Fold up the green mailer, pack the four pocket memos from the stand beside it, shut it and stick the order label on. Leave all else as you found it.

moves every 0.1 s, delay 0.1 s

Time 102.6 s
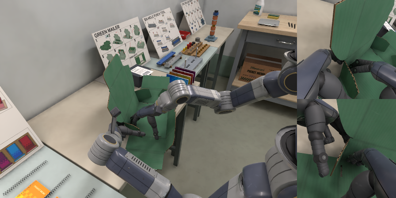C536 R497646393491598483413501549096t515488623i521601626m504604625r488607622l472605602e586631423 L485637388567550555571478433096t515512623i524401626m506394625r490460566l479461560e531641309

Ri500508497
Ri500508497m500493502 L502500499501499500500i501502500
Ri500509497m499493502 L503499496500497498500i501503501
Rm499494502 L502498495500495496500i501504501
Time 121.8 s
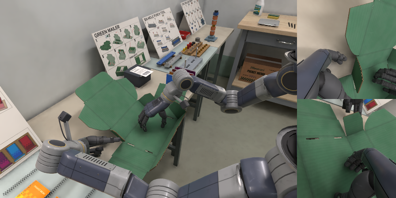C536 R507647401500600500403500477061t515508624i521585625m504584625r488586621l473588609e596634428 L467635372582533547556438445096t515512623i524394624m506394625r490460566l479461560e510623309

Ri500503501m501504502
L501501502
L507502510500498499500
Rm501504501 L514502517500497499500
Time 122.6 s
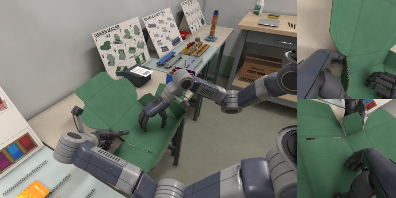C536 R507646401499600500403499477061t515508624i521585626m504585625r488586621l473588609e596634428 L473636381580532551558437448096t515512623i523394624m506394625r490460566l479461560e515628312

L511498501505500510500e513515492
Rt499500499 L512498497507500513500
Rm500505501 L513500495507500515500i501501501
Ri500501500 L513501495507501515500
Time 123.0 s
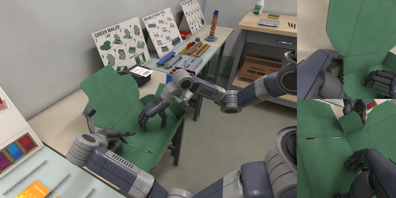C536 R507647401500600501403500477063t515507624i520587625m504584625r488586621l473588609e596634428 L478636381573540555568452445096t515512623i523393624m506394625r490460566l479461560e521635309

L513502495507501515500
Rt499501501i500500501m500505502 L512504494508501514500i501503501
Ri500499500 L512506494508501514500i501504501
Rm500506502 L511507495507500515500
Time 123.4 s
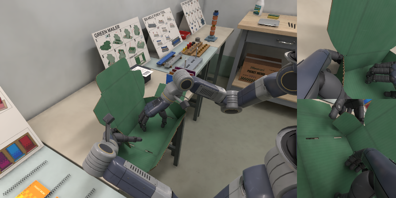C536 R507647401499600500403499477063t515508624i520588625m504585625r488586621l473588609e596634428 L482637379563549560576475440096t515512623i524393624m506394625r490460566l479461560e531642306

Ri501498500 L511507496507500515500
L509507496507500513500i499505502
Rt498502500 L506505498504501507500
Ri500498500 L503503500501501502500i498508502
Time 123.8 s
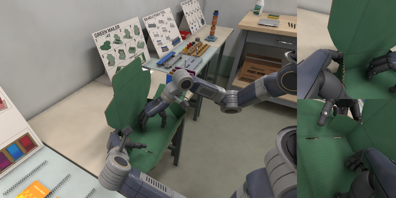C536 R507647401500600501403500477063t515508624i521587625m505585625r488586621l473588609e596634428 L486640377552555566579498439096t515512623i525392623m506394625r490460566l479461560e543648303

Ri500497500 Li498509502
Rm499507502 Li498509502
L501502500i498511503
Ri501497501 Li498512504
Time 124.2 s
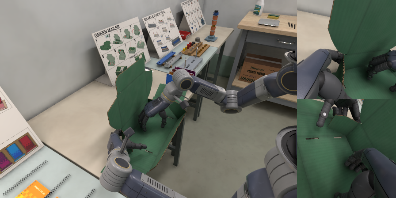C536 R507647401500600501403500477062t515508624i521586625m504585625r488586621l473588609e596634428 L486640377552555566579499439096t515512623i524396624m506394625r490460566l479461560e544648302

Li498513504
Li499510502
Ri501497500m499508502 Li499509502
Li499506501
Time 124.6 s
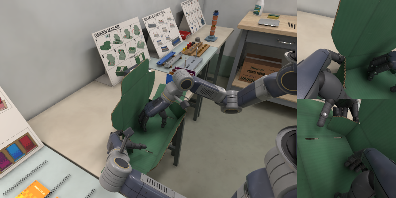C536 R507646401499600500403499477062t515508624i521586626m504585625r488586621l473588609e596634428 L485640377551555566579499439096t515512623i523401626m506394625r490460566l479461560e544648302

Ri500497500
Ri500497500
hold
L502503502502496502500i500506501
Rm499509502 L504503505505491506500
L505503507507488509500i500506501
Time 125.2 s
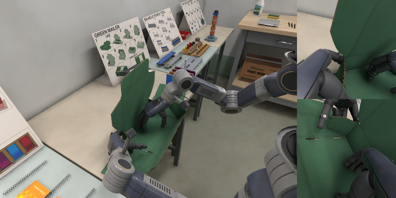C536 R507646401499600500403499477062t515508624i521585625m504584625r488586621l473588609e596634428 L486640378547555569582503442096t515512623i523402626m506394625r490460566l479461560e546649302

L505503508508488510500i500507502
L506502509508488510500
Rt499503500m499510502 L506502509508488510500
L506502508506492507500i502504501
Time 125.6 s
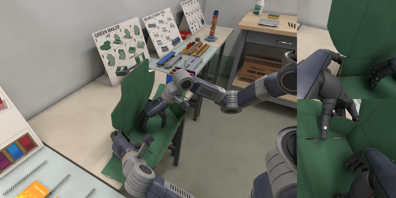C536 R507646401499600500403499477062t515508624i521585625m504584625r488586621l473588609e596634428 L486641381524551583590521461096t515512623i521402626m506394625r490460566l479461560e560652299

hold
L505504504i503504501
L505509504i504504501
Rm499511501 L504514504i504504501
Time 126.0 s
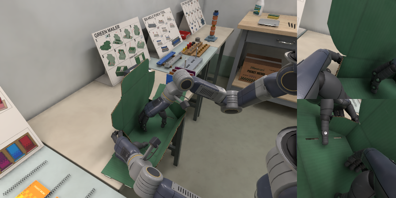C536 R507646401499600501403499477062t515508624i521585625m504584625r488586621l473588609e596634428 L486642382517548586591526467096t515512623i522399626m506394625r490460566l479461560e566652298

L504517504499501500500
R501511501m499511501 L504516504
Rt500503501 Lt493500500i500507502
Rm500510502 Lt490500500i499508502
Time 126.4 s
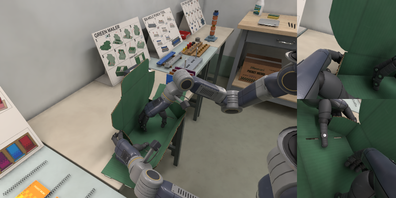C536 R507647401499600500403500477063t514508624i521585625m504587625r488586621l473588609e596634428 L486645382517548586591527467096t523512623i526397625m506394625r490460566l479461560e567652297

Rm500508502 Lt488501499
Rt500501500i500498500 Lt486501499i498509502l499501500
Rt500504499i500498500m500501500 Lt485501499i498509502
Rt500508499i500496500m500498500 Lt483501498i498510502
Rt501510499i499495500m500497500 Lt482501498i498509502
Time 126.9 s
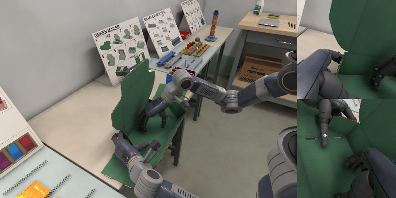C536 R507646401500600501403500477063t515508625i521584625m504588625r488586621l473588609e596634428 L486645382517548586591526467096t523511623i525399625m506394625r490460566l479461560e567652297

R501509501t501509500i500496500m500496500 L504511504t481502498i498509502
R501500501t500506500i500498500 L503511502t480502497
R503487501500501499500t500501500i500499500m500497500 L502511501t479502497
R506467502498502506500t500493500i500502500m500500501 Lt477501497
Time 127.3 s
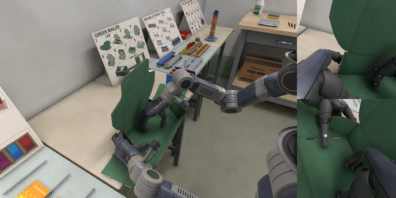C536 R507646401501600500403501477054t515515624i521583625m504585625r488586621l473588609e595634429 L486645382518548586591525467096t523512623i523400626m506394625r490460566l479461560e567652297

R510452504496502513500m500501500 Lt476501497l500499500
R517452507495503516500m500501500e516503505 Lt474500496
R523459510494503516500 L503511501t473500496
R530468514494503516500 Lt472500496
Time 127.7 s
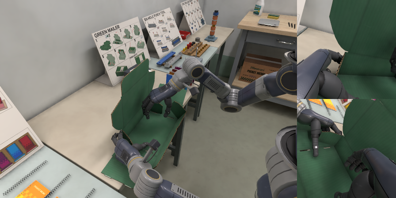C536 R511629403484599496403484481061t515509624i521585625m504585625r488586621l473588609e599634430 L486645382518548586591525467096t522512623i523401626m506394625r490460566l479461559e567652297

R536477517494503517500
R542487520494502517500 Lt472500495
R541493519495502515500
R524497511497502509500 Lt471500495
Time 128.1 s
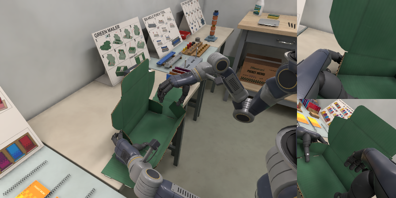C536 R526618410459591488410458487062t515508624i521585625m504585625r488586621l473588609e616644421 L486645382518548586591525468096t521512623i522401626m506394625r490460566l479461560e567652297

R507500503 Lt472501494i501507502
hold
Lt473501495
Lt475501495
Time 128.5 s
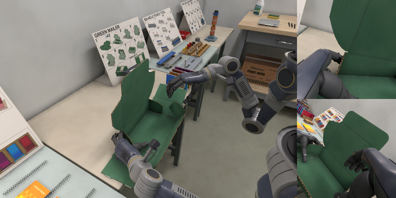C536 R532617413452587487414450490062t515508624i521585625m504585625r488586621l473588609e621648412 L486645382518547586592524468096t521512623i523400626m506394625r490460566l479461560e567652297

Lt476502496l500501500
R499500498 Lt476502495
Lt477502496i501507502
Lt476502495
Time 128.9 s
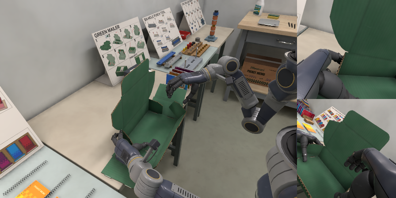C536 R531617413452587487414451490062t515508624i521585625m504585625r488586621l473588609e621648413 L486645382517548586592525468096t521513623i523400626m506394625r490460566l479461560e567652297

Lt474501495i500507501
hold
Rt500502500i500499500m500499500r500499500l500499500 Lt473501495i500507501
R514503506499500505500t500506500i500495500m500495500r500495500l500494500 Lt475500496i500506501l500499500
R535507516496502511500 Li500505501
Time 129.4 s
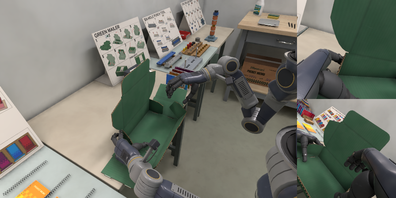C536 R531617413452587487414451490061t515508624i521585625m504585625r488586621l473587609e621648413 L486645382517547586592525468096t521514623i524399626m506394625r490460566l479462559e567652297

R545509520495503514500t500502500i500499500m501500500r500496500 Lt477500496i500504501
R542511518496502514500t500507500i500497500m500499500 Lt478500497i501503501l499500501
R532516518497501510500t500499500i500499500 Li501502501
R523522519498501506500t500505500i500496500m500497500 Lt479500497i501502500
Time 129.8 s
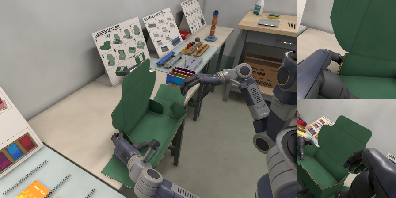C536 R548620420436575484424435496052t515514624i521581625m504582625r488581621l473582609e625652384 L486645382517548586592525468096t521514623i523398626m506394625r490460566l479461559e567652297

R518527520499500503500t500498500i499500500 L503511501t481502497i500501500
R516531521499500503500m500499500 Lt484502497i500501500
R511532521498501504500i500501500
R505533520498501505500 Lt485503497i500501500
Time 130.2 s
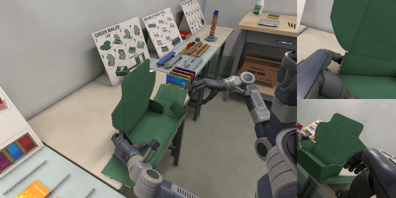C536 R556631429430569483430429498049t515515624i521579625m504579625r488580621l473582609e622651376 L486645382518548586591525467096t522513623i524397625m506394625r490460566l479461560e567652297

R496531518498501505500 Lt484503497
R487526515498501505500 Lt485503498i499500500
R479519511498501505500
R474513509499501505500 Lt486504498i499499500
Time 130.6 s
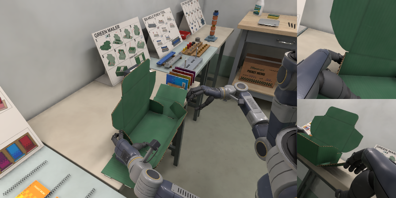C536 R555644437424563482436423502050t515514624i521579625m504579625r488580621l473582609e622652377 L486645382517548586591525468096t523513623i524396625m506394625r490460566l479461560e567652297

R478503504 Lt488504498
R488491497500500500500 Lt487504497
R494482490499500498500 Lt484504497
R495478485499500498500 Li501502501
